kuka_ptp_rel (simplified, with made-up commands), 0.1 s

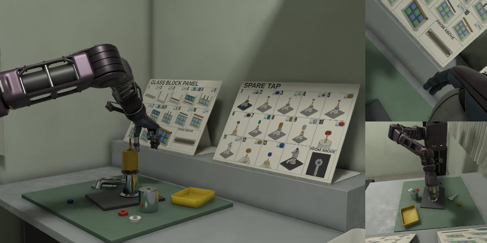R joints 110 27 -121 85 77 -47 60, 621 -77 966, 0 0 -100, 99 14 0, 63, tips 12 5 105, 20 80 106, 5 80 105, -8 34 55, -18 32 50. Torso joints 623. Camera -186 -1143 1202, 67 74 -11, 74 -67 1

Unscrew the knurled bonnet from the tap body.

PTP_REL {A1 0.45, A2 -0.36, A3 -0.35, A4 1.09, A5 -0.54, A6 -0.13, A7 1.61}
GRIP(68.2)
